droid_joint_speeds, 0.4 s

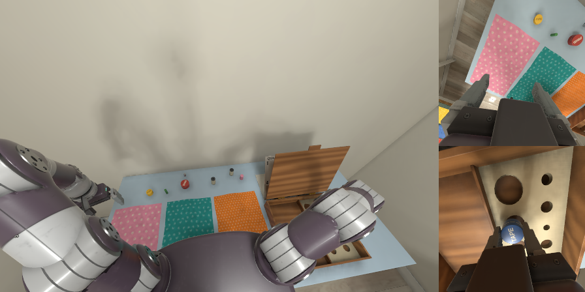R joints 71 52 51 49 3 28 -74, 209 -594 58, 3 0 -100, 1 -100 0, 44. L joints 41 14 13 117 0 36 -22, 307 404 334, 1 0 -100, 34 -94 0, 94. Torso joints 852. Base. Camera 21 -12 929, 68 -9 -72, -14 -99 0

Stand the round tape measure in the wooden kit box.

[0.00, 0.12, -0.07, -0.09, 0.00, 0.04, 0.00, 0.57, 0.00, 0.00, 0.00, 0.00, 0.00, 0.00, 0.00, 0.00, 0.000, 0.000, 0.000, 0.000]
